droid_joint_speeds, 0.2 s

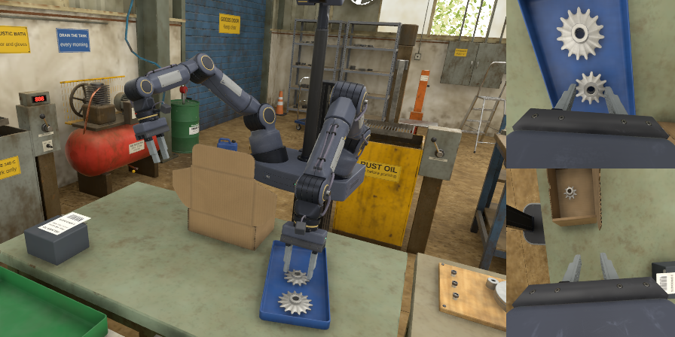R joints 14 46 16 55 -12 84 -97, 595 -251 222, -5 34 -94, 99 12 -1, 36. L joints -2 57 -17 72 -8 38 5, 625 276 30, 19 3 -98, 14 -99 0, 54. Torso joints 580. Base. Camera 1407 586 612, -81 -48 -34, -53 85 6

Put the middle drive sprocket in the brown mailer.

[0.00, 0.00, 0.00, 0.00, 0.00, 0.00, 0.00, 0.68, 0.00, 0.02, 0.00, 0.00, 0.00, -0.02, 0.00, 0.51, 0.000, 0.000, 0.000, 0.00]
